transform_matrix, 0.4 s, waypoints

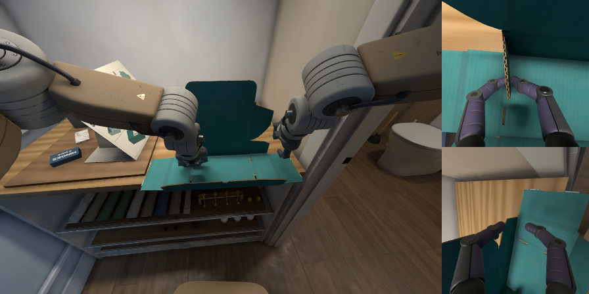R 513 -188 98, 59 -11 -80, -80 -18 -57, 34, tips 0 -26 146, 0 25 147. L 494 98 16, 48 5 -88, 19 -98 5, 0, tips 0 -3 142, 0 -17 142. Base. Head 1 40. Camera 120 1 414, 76 1 -65, 2 -100 0
right matrix: 0.085 -0.800 0.594 0.513 -0.977 -0.183 -0.106 -0.188 0.193 -0.571 -0.798 0.098; gripper: 0.034; thumb: 0.000 -0.026 0.146; index: 0.000 0.025 0.147
left matrix: 0.856 0.194 0.479 0.494 0.196 -0.979 0.046 0.098 0.478 0.055 -0.877 0.016; gripper: 0.000; thumb: 0.000 -0.003 0.142; index: 0.000 -0.017 0.142
base: 0.000 0.000 0.000
head: 0.015 0.702

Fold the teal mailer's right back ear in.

right matrix: 0.080 -0.759 0.646 0.560 -0.979 -0.182 -0.092 -0.191 0.187 -0.625 -0.758 0.044; thumb: 0.000 -0.025 0.146
left matrix: 0.864 0.193 0.466 0.492 0.198 -0.979 0.038 0.098 0.464 0.060 -0.884 0.001; thumb: 0.000 -0.008 0.139; index: 0.000 -0.005 0.140
head: 0.013 0.703
